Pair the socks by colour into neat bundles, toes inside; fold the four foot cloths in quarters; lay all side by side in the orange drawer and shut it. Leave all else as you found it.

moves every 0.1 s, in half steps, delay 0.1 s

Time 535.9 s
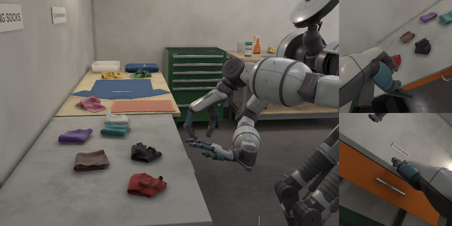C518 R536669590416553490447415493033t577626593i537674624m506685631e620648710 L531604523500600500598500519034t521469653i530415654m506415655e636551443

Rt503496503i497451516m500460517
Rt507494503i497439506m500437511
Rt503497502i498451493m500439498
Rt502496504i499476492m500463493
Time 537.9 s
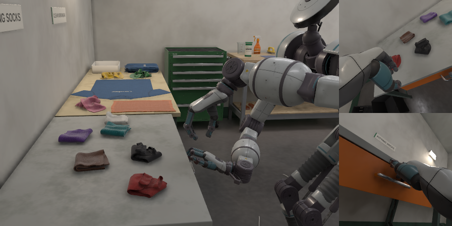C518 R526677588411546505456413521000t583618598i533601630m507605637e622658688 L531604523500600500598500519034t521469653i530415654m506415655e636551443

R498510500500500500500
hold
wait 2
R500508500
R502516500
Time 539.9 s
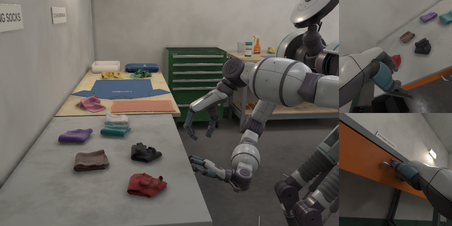C518 R526685588411546505456413521000t584618598i533601630m507606638e624659687 L531604523500600500598500519034t521469653i530415654m506415655e636551443

R518504502
R522506503m500496499
R526506503
R528504504499500504500
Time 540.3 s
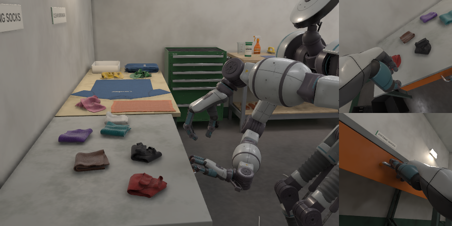C518 R528685589412547505454413521000t584618599i533601630m507607638e625659688 L531604523500600500598500519034t521469653i530415654m506415655e636551443

R530504504499498504500m500495499
R532506504
R536506505499498506500i500498499m499495499
R538504505499498506500
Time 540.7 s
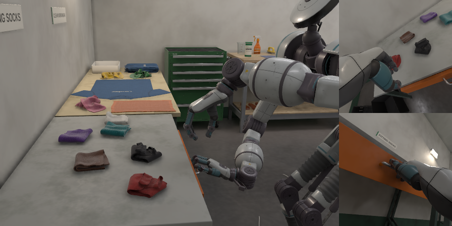C518 R533686589412547503454413520000t584617599i533602630m507606637e628659690 L531604523500600500598500519034t521469653i530415654m506415655e636551443

R538504505499498504500e512500514
R539504507497498504500t500500499i499497500e512498516
R541506507497496506500t499500499
R543506508499496504500m499495499
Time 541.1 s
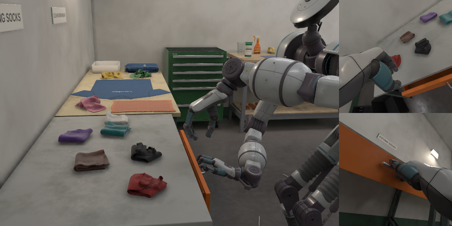C518 R539685590412547500454413518000t583618599i533601630m507606637e630659694 L531604523500600500598500519034t521469653i530415654m506415655e636551442

R545504508497496504500i499497499
R547504508497494504500
R549506508497494504500
R551506511497494504500m500497500
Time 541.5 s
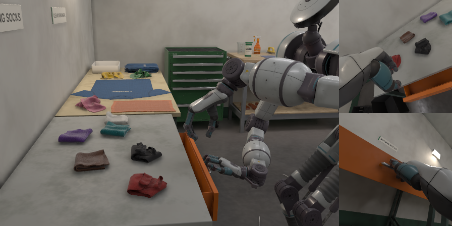C518 R547685591412548497452414516000t583617598i533601630m507604637e634658699 L531604523500600500598500519034t521469653i530415654m506415655e636551442

R553504511497492504500e516494528
R555504511496492503500e514492530
R555504511496492503500
R559504512497492504500
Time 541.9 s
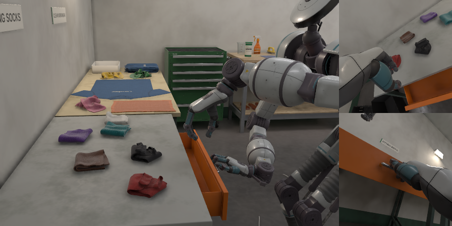C518 R557685592413549491451414514000t583617598i533601630m507603637e637657705 L531604523500600500598500519034t521469653i530415654m506415655e636551442

R557504512497492504500i499496499m500499501
R539504509496494503500
R521504507
R509504505m499500500
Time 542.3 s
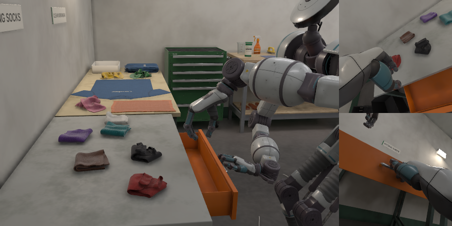C518 R564686593414549488450414512000t583617598i534602630m507603638e640656708 L531604523500600500598500519034t521469653i530415654m506415655e636551443

Ri498495498
R509504505m500501500
R523504507
R539504509497498504500
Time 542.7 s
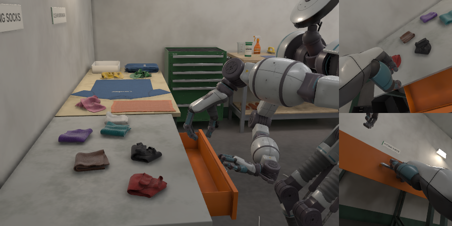C518 R565686593414549488450414512000t583617598i533601629m507604638e640656708 L531604523500600500598500519034t521469653i530415654m506415655e636551443

R547504510m500501499e514496516
R545502510497498504500
R545502510497496504500
R547504510
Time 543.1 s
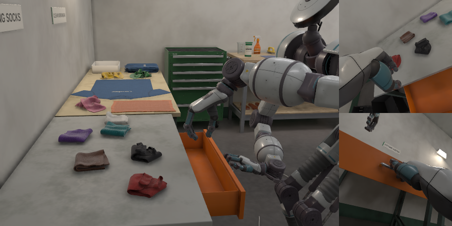C518 R573686594414550486449415510000t583617598i533601629m507605637e643655711 L531604523500600500598500519034t521469653i530415654m506415655e636551443

R547504510i498494499
R547502510497498504500
R545502512
R545504512497496504500e512496514
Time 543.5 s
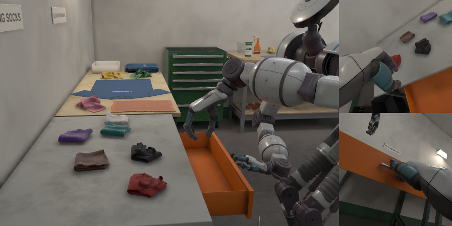C518 R581685595415550485448415510000t583617598i533601629m507605637e647655713 L531604523500600500598500519034t521469653i530415654m506415655e636551443

R547504510e513496512
R543504510e515498510
R531504508
Ri499494499
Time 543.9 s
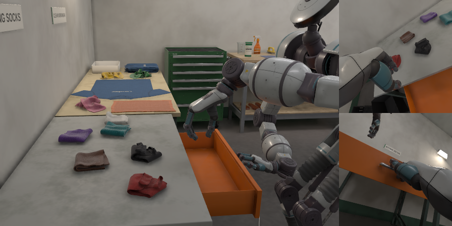C518 R588686596415550484448415509000t583617598i533601630m507605637e649655715 L531604523500600500598500519034t521469653i530415654m506415655e636551443

hold
hold
R517504506496498503500
R525504507497496504500
R531502510498496502500
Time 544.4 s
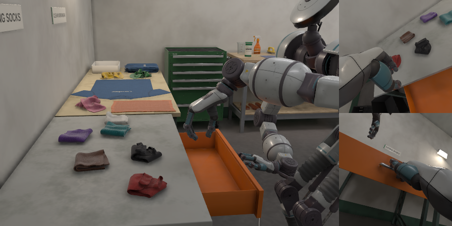C518 R589686596415550482448415508000t583617598i533601630m507605637e650654716 L531604523500600500598500519034t521469653i530415654m506415655e636551443

R531502510
R531504508497496504500
R529504508497496504500
R529502508498496502500
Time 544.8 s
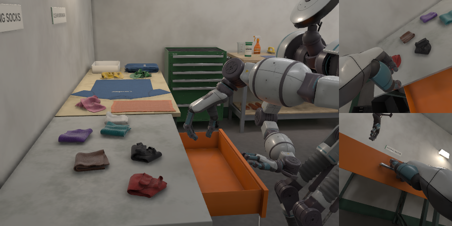C518 R594685597416551480447415507000t583617598i533601630m507605637e652653718 L531604523500600500598500519034t521469653i530415654m506415655e636551443

R531502508
R531504508497496504500
R529502508
R521502507i499495499m500500501
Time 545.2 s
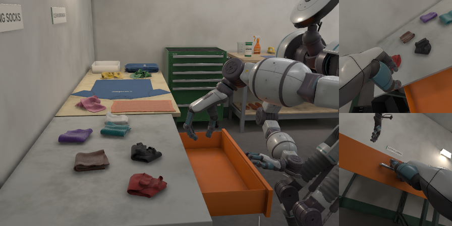C518 R599685598417552479446416506000t583617598i533601630m507605637e654653720 L531604523500600500598500519034t521469653i530415654m506415655e636551443

hold
hold
hold
R517504508497498504500i499495498
R525504509497496504500e499494510
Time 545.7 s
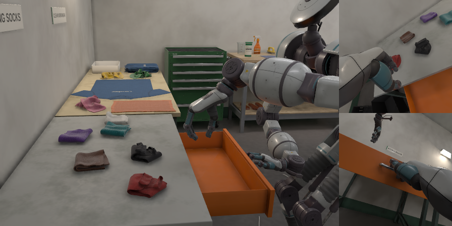C518 R600686598417552479446416505000t583617598i533601630m507605638e655652720 L531604523500600500598500519034t521469653i530415654m506415655e636551443

R531502508497496504500
R529502508496496503500
R529502508496494503500
R537502511
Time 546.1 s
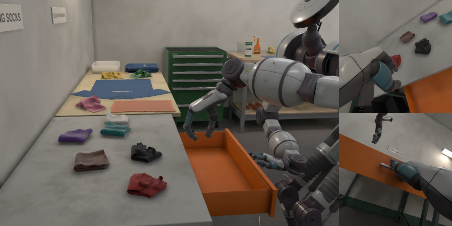C518 R603686598419553476445417504000t583617598i534604631m507605638e654651722 L531605523500600500598500519034t521469653i530415654m506415655e636551442

R543500512497496510500i498491497
R549500512496494512500i498489496
R555498513i498487495
R504498501500500502500i498485495m500499499
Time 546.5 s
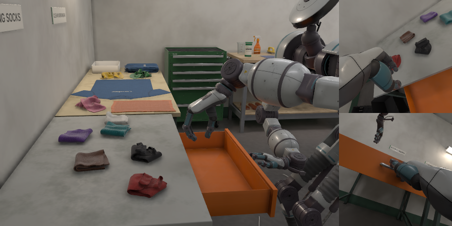C518 R604686599422557475441419502000t583617598i534609632m507606638e655650724 L530605523500600500598500519034t521469653i530415654m506415655e636551442

Ri498482493
R507500505i499486495
hold
Ri500489496m500502501
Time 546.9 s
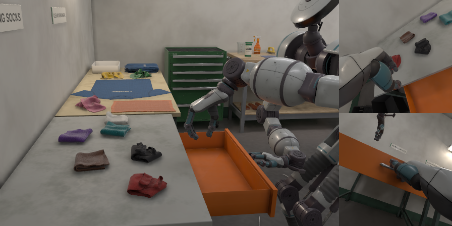C518 R603686598422558476440420502000t583617598i532600628m507603636e655650724 L531604523500600500598500519034t521469653i530415654m506415655e636551443

hold
R512502504i500490497m501503502
R510502503m500504501
R508502501i499490498
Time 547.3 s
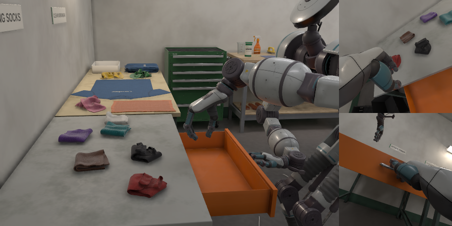C518 R603686598421557476441419502000t583617598i533600628m507602637e655651723 L531604523500600500598500519034t521469653i530415654m506415655e636551443

R508502501497502508500m500505501
R508500499496512512500i499491498m500506502
R508500497496520516500i500492498
R509498495496522518500i500493499m500506502e521530448
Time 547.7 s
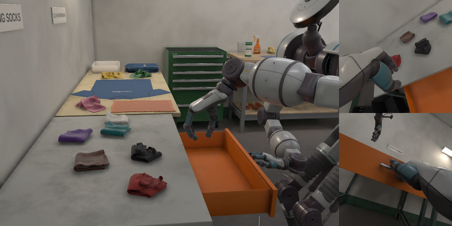C518 R602685598417553482445417509000t583617598i533598629m507605638e658654718 L531604523500600500598500519034t521469653i530415654m506415655e636551443

R509496495496522516500m500504501e516526452
R509490495498518512500i500495499m500502500
R510484497501516510500i500497499m500498499
R510476497501512508500i500499499m500497499
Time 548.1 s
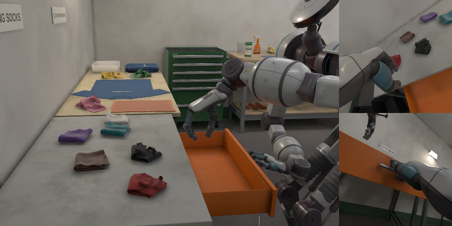C518 R601684598413548494451414517000t583617598i533593630m507608639e661658710 L531604523500600500598500519034t521469653i530415654m506415655e636551443

R510470497499508508500i500501498m500497499
R514466498499504506500i500502498
R516466498i500503497
R516466500500500502500i500502497
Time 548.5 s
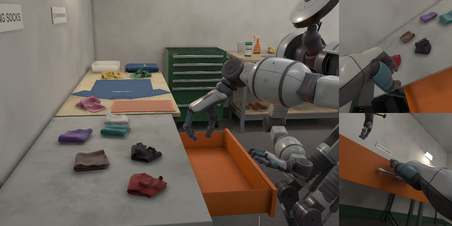C518 R602678597412547497453414519000t583617598i533597629m507606638e663659708 L531604523500600500598500519034t521469653i530415654m506415655e636551443

R510468501i500503499
R502462500500498502500i500503501e493496507
R500456498502496502500i500502502e489496509
R499448496504496503500e491496507
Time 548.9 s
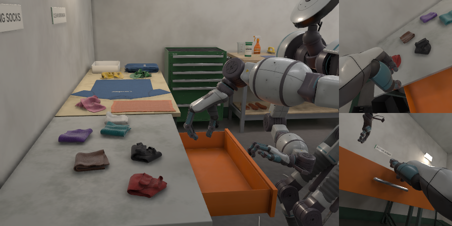C518 R603670597412547496453413517000t583617598i533600629m507606638e662658710 L531604523500600500598500519034t521469653i530415654m506415655e636551443

R499438494504496503500e491498507
R499432492504494503500e489496507
R499434492506492503500e489496509
R499436494506492503500e489496509
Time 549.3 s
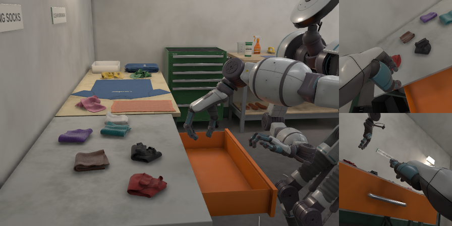C518 R603656596411546494453412512000t583617598i533600630m507606638e660658711 L531604523500600500598500519034t521469653i530415654m506415655e636551443

R497440496504494503500e487496508
R488446498504494501500
R476452499504494499500
R457456502504494497500
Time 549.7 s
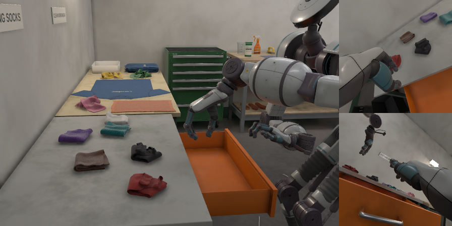C518 R600644595412547492453412507000t583617598i533600630m507606638e657657713 L531604523500600500598500519034t521469653i530415654m506415655e636551443

R439456504505492495500e454488514
R423456506507492491500e440486514
R410456506507492491500e432484511
R400458507506494489500e428480509
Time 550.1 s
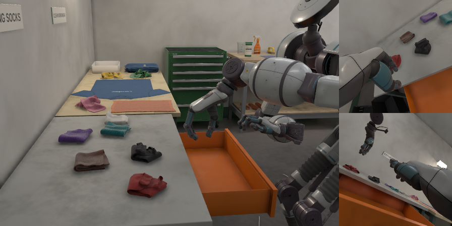C518 R585635596415552490447415500000t583617598i533600630m507606638e645654715 L531604523500600500598500519034t521469653i530415654m506415655e636551443

R394460508506494487500e422476508
R392462510506494487500e420472510
R394466510506496487500e420470510
R399468513504496486500e426466508
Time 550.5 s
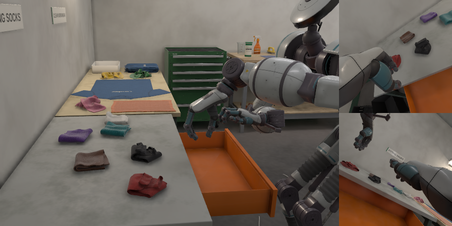C518 R562627598422561490439421494000t583617598i533600630m507606638e628648716 L531604523500600500598500519034t521469653i530415654m506415655e636551443

R405472514504498488500e434466510
R411476517502500486500e440468508
R413476519502500486500e442466509
R414478523502500484500e446464511
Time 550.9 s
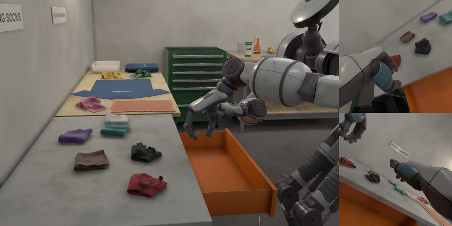C518 R543622601428569490431428491000t583617598i533600630m507606638e615641718 L531604523500600500598500519034t521469653i530415654m506415655e636551443

R414478527502502484500e448462511
R413478529500502484500e450458512
R415478531500502482500e452458512
R415480533502502482500e454460510
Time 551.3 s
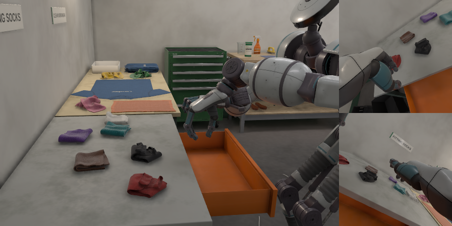C518 R525617607438578492423437491000t583617598i533600630m507606638e604633720 L531604523500600500598500519034t521469653i530415654m506415655e636551443

R415482535503504480500e455460506
R414482539501506480500e457460504
R414482541501508480500e458460500
R414486543501508478500e460464497
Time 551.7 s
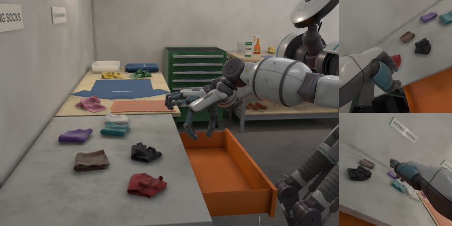C518 R507614615450587496414450493000t583617598i533600630m507606638e594624721 L531604523500600500598500519034t521469653i530415654m506415655e636551443

R414488543501508478500e461466493
R413490545501510478500e461468489
R422492542501512480500e464472485
R454496526500508488500e479482491
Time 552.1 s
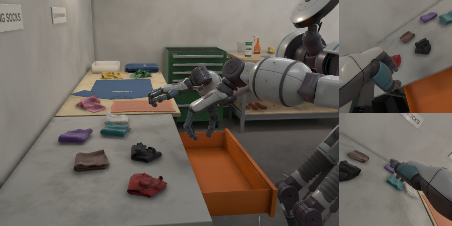C518 R489612625466594499406466500000t583617598i533600630m507606638e585617718 L531604523500600500598500519034t521469653i530415654m506415655e636551443

R487500508
hold
hold
hold
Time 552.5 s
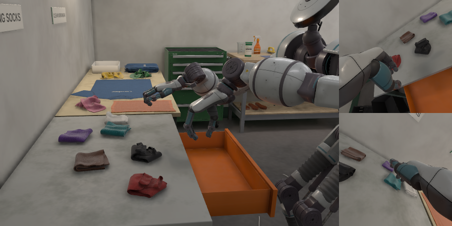C518 R488612626467594499406467501000t583617598i533600630m507606638e585616718 L531604523500600500598500519034t521469653i530415654m506415655e636551443

hold
R498502500
hold
hold
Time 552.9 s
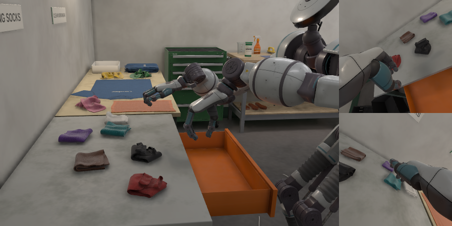C518 R487612626467594499406467501000t583617598i533600630m507606638e585616718 L531604523500600500598500519034t521469653i530415654m506415655e636551443

R500500498
Rt504496502i500502503
Rt515471520i499508515m500503504
Rt506433543i498519523m499511511
Rt469401551i497526517m499520514
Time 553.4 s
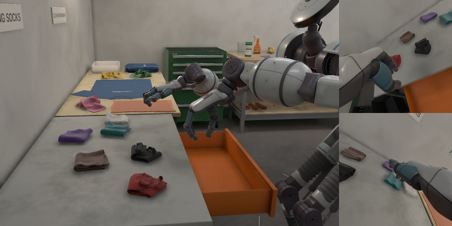C518 R487613626467594499406467501000t594602610i533607641m507608640e585616718 L531604523500600500598500519034t521469653i530415654m506415655e636551443

Rt432402535i498519507m499519511
Rt435434513i499507501
Rt464466499i499501501m500505502
Rt488485497
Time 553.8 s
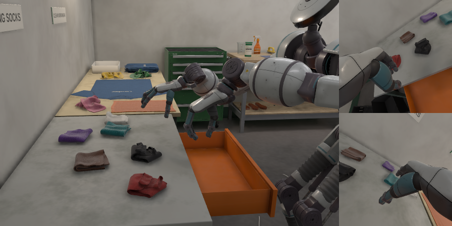C518 R487613626467594499406467501113t531496654i530630653m506629654e585616718 L531604523500600500598500519034t521469653i530415654m506415655e636551443

Rt493494498
hold
Re495486509
Rt499499500e487462524
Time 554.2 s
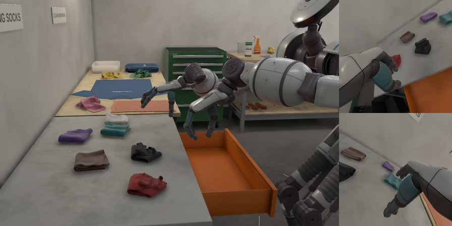C518 R487613626467594499406467501119t522487652i530630653m506630654e584615719 L531604523500600500598500519034t521469653i530415654m506415655e636551443

Re483444534
Re483438534
Re484438532
Re484440528
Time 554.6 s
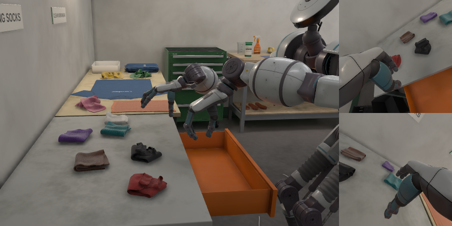C518 R487613626467594500406467501119t521486652i530630653m506630654e581603726 L531604523500600500598500519034t521469653i530415654m506415655e636551443

Re486440526
Re487440522
Re487442519
Re488442517
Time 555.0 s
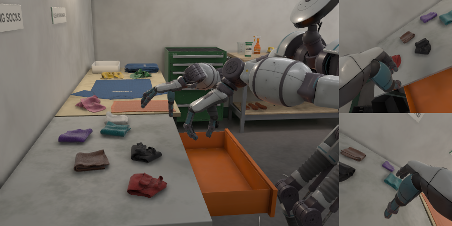C518 R487613626467594500406467501119t522486652i530630653m506630654e578590730 L531604523500600500598500519034t521469653i530415654m506415655e636551443

Re488442515
Re488442513
Re489442511
R500498500500500500500e489446507
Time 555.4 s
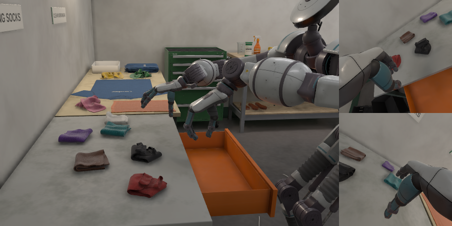C518 R487613626467594500406467501119t522486652i530630653m506630654e575578733 L531604523500600500598500519034t521469653i530415654m506415655e636551443

Re494468503
hold
hold
hold
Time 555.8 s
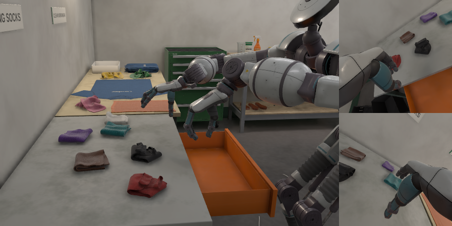C518 R487612626467594500406467501119t522486652i530630653m506630654e574574734 L531604523500600500598500519034t521469653i530415654m506415655e636551443

R485506504500500498500t500503501i500498501m500497500
R471510506499502496500t500504501i500495501
R465512507499502494500t500502501i500496501m500499500
R467510508501500494500t500505501i500495501m500498500e491492491
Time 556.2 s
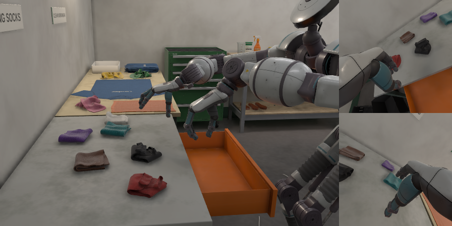C518 R483614627470595500405470502117t522489653i529625655m506628654e574574732 L531604523500600500598500519034t521469653i530415654m506415655e636551443

R467510506501500494500t500503500i500499500m500498500
R467510506499502494500t500506500i500496500m500494500
R467512506499502496500i500496499m500494500
R467510508501500496500i500496500m500494501
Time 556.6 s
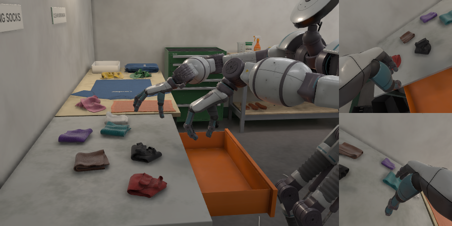C518 R475617628474597500403474503107t522494654i529621655m506623654e572574730 L531604523500600500598500519034t521469653i530415654m506415655e636551443

R466510510501500494500i500497500m500494500
R467510508499502494500t499500499i500496500m500495500
R467512506499502496500t499504500i500496500m500495500e490496487
R469512506501500496500t500503500i500499500m500499500
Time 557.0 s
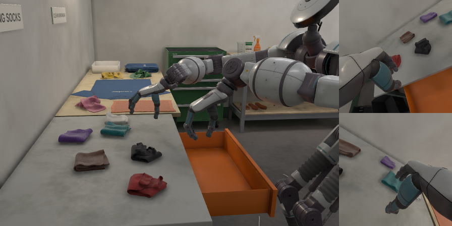C518 R468619630479598500402479503099t521497653i529616655m506616654e569573727 L531604523500600500598500519034t521469653i530415654m506415655e636551443

R467510508501500496500t500508501i500497501m500498500
R467510508501502494500t500502500i501497500m500497500
R467510508501502494500t500504500i501496500m500495500
R467510508499500496500t500503499m500495500
